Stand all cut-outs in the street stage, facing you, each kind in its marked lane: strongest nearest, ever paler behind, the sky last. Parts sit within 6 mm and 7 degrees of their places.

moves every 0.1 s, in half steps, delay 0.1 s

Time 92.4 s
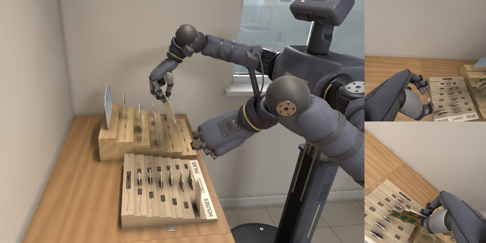C527 R489592477517598503404517480000t515540625i525551626m507555625r490543556l478542551e517558558 L521582391497572570592475529027t515475624i524433625m506433625r490460566l478461560e612586359

R548486449485514488500e498492470 L493482530536496500500t500493499i499503500m500504499r500500498l501500499
R548486449485512488500e497498468 L493480530536496500500t499504501i500497501m501498501r500500501l500500501
R547488452486512485500 L493480530533496499500
R539488458486514485500 L494484523527496500500t500505501
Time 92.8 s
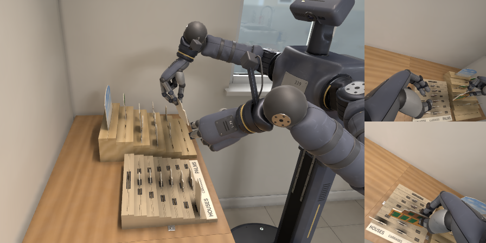C527 R502589463528595487404526488000t515540625i525551626m507555625r490543556l478542551e516557551 L519576398494548588591467524016t515468623i523437625m506436624r490460565l479461559e612589360

R532490466485514488500
R526492476485514488500 L499498503
R520496483484514486500
R512498489487510488500
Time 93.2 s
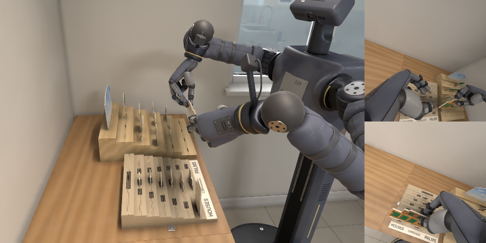C527 R509586455535590474406535495000t515540625i525551626m507555625r490543556l478542551e515558547 L518573401493537593591464521023t515472624i523434625m507434625r490460566l478461560e612591360

R503498496
hold
hold
hold
